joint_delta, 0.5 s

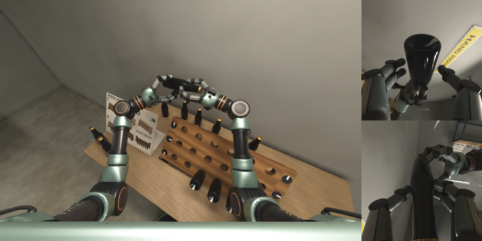R joints 16 -3 102 77 -60 -163, 605 -22 498, 51 85 10, -83 52 -19, 40, tips 0 -29 145, 12 31 146, -12 26 146. L joints 19 -1 92 88 -58 115, 630 33 484, 50 -85 17, 2 21 98, 66, tips 0 42 146, 12 -41 147, -12 -41 147. Torso joints 867. Base. Head 0 52. Camera 132 -1 862, 62 0 -79, 0 -100 0

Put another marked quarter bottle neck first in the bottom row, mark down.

R499500501504501499485t500532487i500471490m500478492 L508485491485500500468t500473495i500522496m500522496 B500500500 E499500
